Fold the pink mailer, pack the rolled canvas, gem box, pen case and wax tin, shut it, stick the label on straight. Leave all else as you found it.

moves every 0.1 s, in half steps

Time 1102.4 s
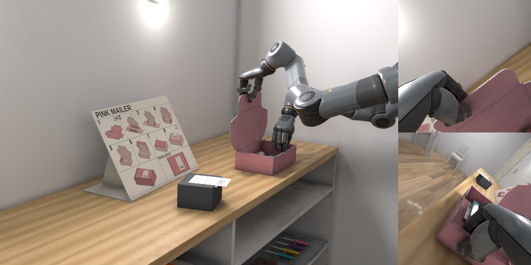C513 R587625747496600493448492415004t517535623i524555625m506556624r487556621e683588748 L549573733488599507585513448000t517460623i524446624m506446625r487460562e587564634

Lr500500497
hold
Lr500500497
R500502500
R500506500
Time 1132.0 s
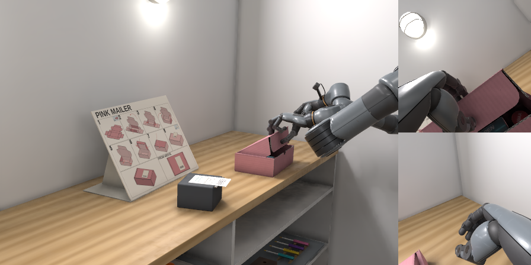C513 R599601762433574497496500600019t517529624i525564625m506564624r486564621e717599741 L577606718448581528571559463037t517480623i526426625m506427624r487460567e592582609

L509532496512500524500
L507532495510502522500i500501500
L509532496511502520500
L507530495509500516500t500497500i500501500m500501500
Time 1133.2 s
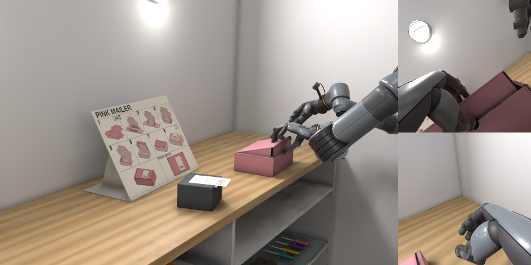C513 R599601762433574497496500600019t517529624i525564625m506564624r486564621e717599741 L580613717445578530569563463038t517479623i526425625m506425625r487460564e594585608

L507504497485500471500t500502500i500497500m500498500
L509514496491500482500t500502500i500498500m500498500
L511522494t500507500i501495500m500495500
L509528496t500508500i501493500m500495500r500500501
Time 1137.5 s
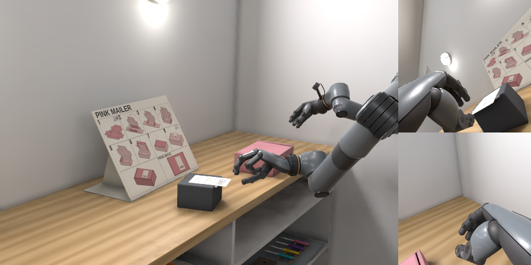C513 R598601762433574497496500600019t517529624i525564625m506564624r486564621e717599741 L534614614419558491557582507024t516473623i525433625m506433625r487460567e608556549

L461532515e489546526
L453512514500500502500e486520520
L457504513
L474500508
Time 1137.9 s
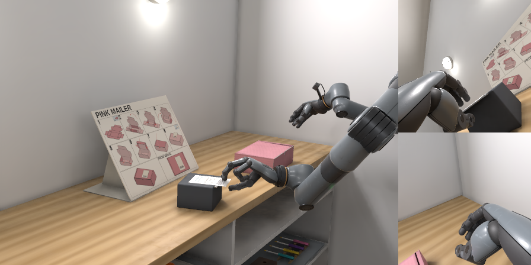C513 R599601763433574497496500600019t517529624i525564625m506564624r486564621e717599741 L525618617416553491553585505024t516473623i525433625m506433625r487460567e605563554

hold
L500500500
hold
Lt500498500i500503500m500503500
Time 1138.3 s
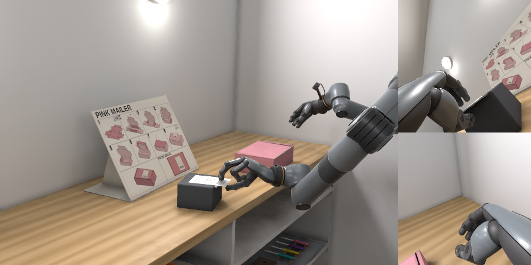C513 R599601762433574497496500600019t517529624i525564625m506564624r486564621e717599741 L523618617416553491553585506024t516473623i525433625m506433625r487460567e605564555

Lt500495500i500505500m500505500
Li500505500m500505500
Li499505500m500505500
Lt500497500i499505500m500505500
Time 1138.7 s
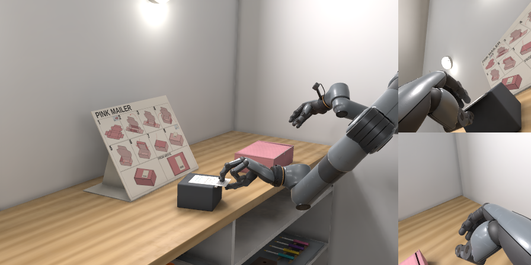C513 R599601762433574497496500600019t517529624i525564625m506564624r486564621e717599741 L523618617416553491553585506014t517469623i525438625m506438625r487460567e605564554

Lt500497500i499505500m500505500
Lt500496500i499506500m500505500
Lt500496500i499506500m500505500
Lt500496501i500503500m500505500
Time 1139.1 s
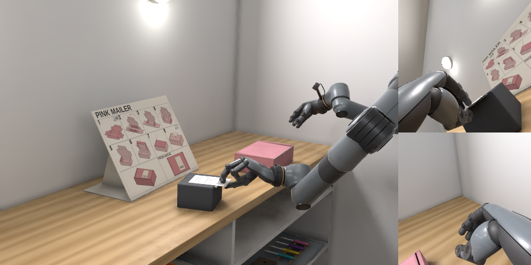C513 R599601762433574497496500600019t517529624i525564625m506564624r486564621e717599741 L523618617416553491553585506005t517465623i524444625m506443625r487460567e605564554

Lt500496500i500500499m500500499
Lt500494500
Lt501496499i500504499m500503499
Lt501494498i499507499m500506499r500500499
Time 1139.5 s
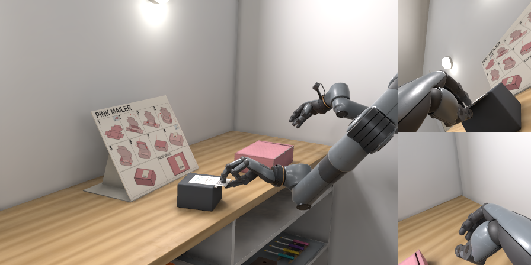C513 R599601762433574497496500600019t517529624i525564625m506564624r486564621e717599741 L524618617416553491553585506003t516463624i524443625m506443625r487460567e605564554

Lt501492497i499509498m500508498r500500497
Li499507498
Lm500506498r500500497
Lr500500497
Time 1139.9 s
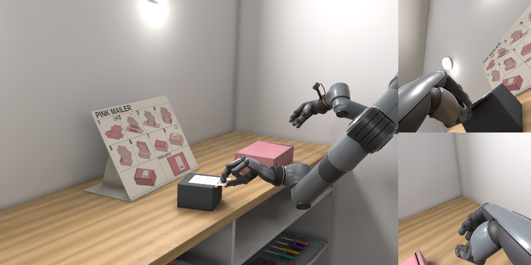C513 R599601762433574497496500600019t517529624i525564625m506564624r486564621e717599741 L523617617415553491552585506001t516463624i524446625m506445625r487460564e605564554

Lr500500497
Lr500500497
Lr500500497
hold
Lr500499498
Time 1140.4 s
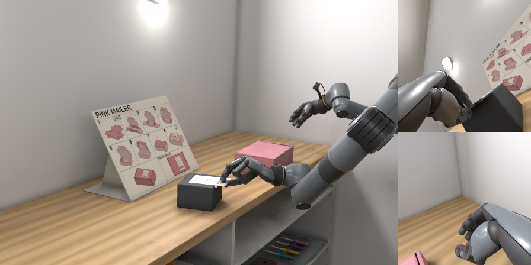C513 R599601762433574497496500600019t517529624i525564625m506564624r486564621e717599741 L523617617415552491552585505000t516462624i524446625m506445625r487459558e605564554

hold
hold
L503502496r500499499
L509500496
L515498495
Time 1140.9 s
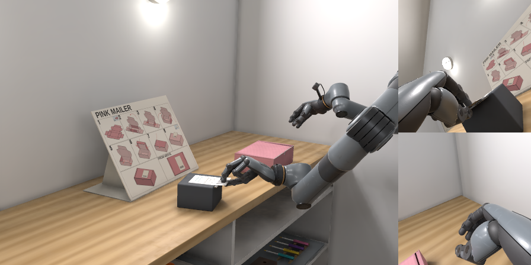C513 R598601763433574497496500600019t517529624i525564625m506564624r486564621e717599741 L524617617415553491552585505000t517461623i524446625m506445626r487458557e605563554

L523494494
L530488491t500494498m500507496r500499499
L534482490
L530480491m500504498
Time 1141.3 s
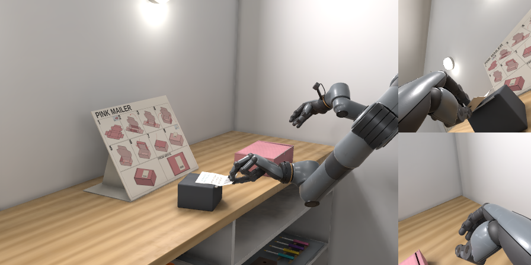C513 R599601762433574497496500600019t517529624i525564625m506564624r486564621e717599741 L530614615416553491553585506000t516461623i524447625m506448624r486457556e607560551

L525478494
L526474492
L530468493
L532460492
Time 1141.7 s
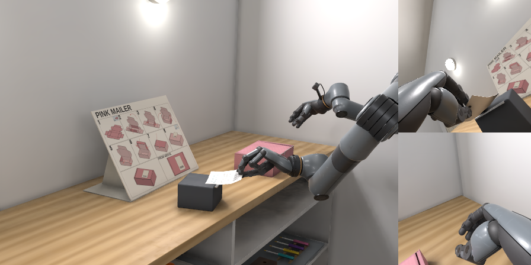C513 R598601762433574497496500600019t517529624i525564625m506564624r486564621e717599741 L536608613416553491553584506000t516461623i524447625m506448624r486457556e608554548

L530456491
L519470495
hold
hold
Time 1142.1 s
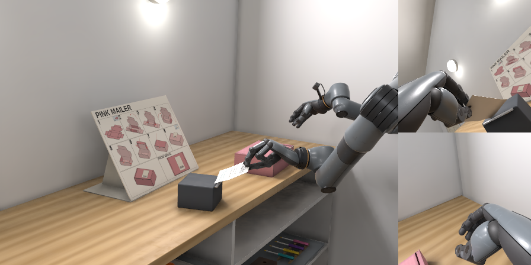C513 R599601762433574497496500600019t517529624i525564625m506564624r486564621e717599741 L539603613416553491553585506000t516461623i524447625m506448624r486457556e609549546

hold
hold
Lm500502499
L500498498
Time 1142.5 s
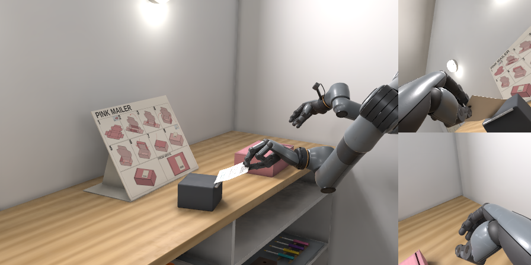C513 R599601762433574497496500600019t517529624i525564625m506564624r486564621e717599741 L539603613416553491553585506000t516461623i524447625m506448624r486457556e609549546

hold
L500500498
hold
hold
hold
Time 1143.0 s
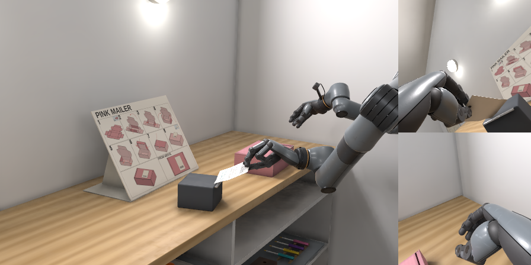C513 R599601762433574497496500600019t517529624i525564625m506564624r486564621e717599741 L539603612416553491553585506000t516461623i524447625m506448624r486457556e609548546

Re496510487
Re489526461
Re482536442
R502498500e478534433
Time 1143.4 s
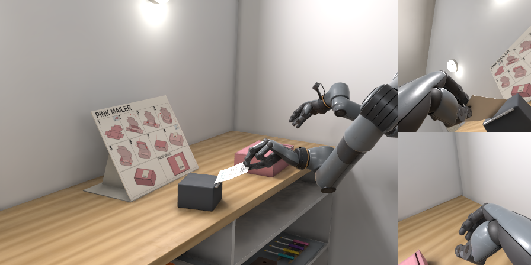C513 R598601762433574497495500600019t517529624i525564625m506564624r486564621e715603734 L539603612416553491553585506000t516461623i524447625m506448624r486457556e609548546

R502500500e476530431
R502500500500502500500e474526430
Re472522432
R500502502e475516445
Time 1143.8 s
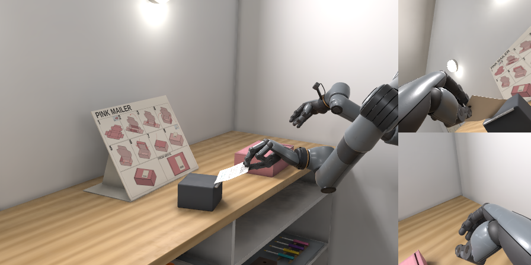C513 R599601762433574497496501600019t517529624i525564625m506564624r486564621e709609719 L539603612416553491553585506000t516461623i524447625m506448624r486457556e609548546

Re487506471
R500500500
hold
hold
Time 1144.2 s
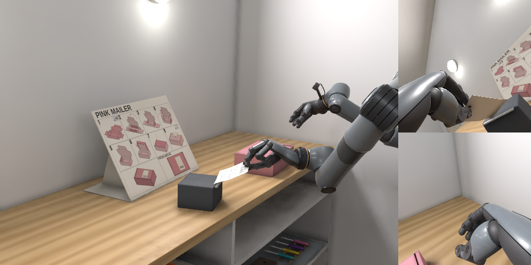C513 R599601762433574497496500600019t517529624i525564625m506564624r486564621e708610715 L539603612416553491553585506000t516461623i524447625m506448624r486457556e609548546

Li500505498m500501500
R492498501505490495500t500497500i500503500m500503500r500503500 L505490505
R475498502511472484500 L514466515
R463496501516458477500r500503500 L520456536500502500500
